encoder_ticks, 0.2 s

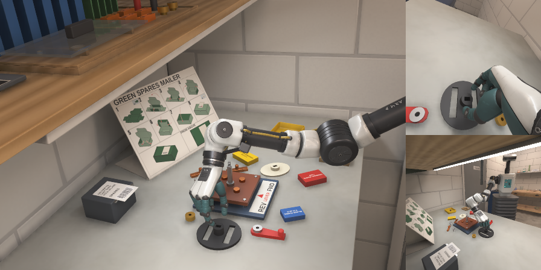R joints 49 21 56 50 -89 -39, 604 -309 919, -15 21 -97, 80 60 0, 25, tips 15 17 124, 16 72 125, 6 44 73, -10 40 65, -21 39 58. Torso joints 377. Base. Camera 795 572 1620, -17 -88 -45, -97 23 -8
2609,2288,2691,2621,1041,1606,25,15,17,124,16,72,125,6,44,73,-10,40,65,-21,39,58,377,0,0,2048

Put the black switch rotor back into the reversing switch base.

2622,2280,2649,2614,1048,1579,24,15,18,124,16,76,125,6,44,75,-10,40,66,-21,39,59,377,0,0,2048
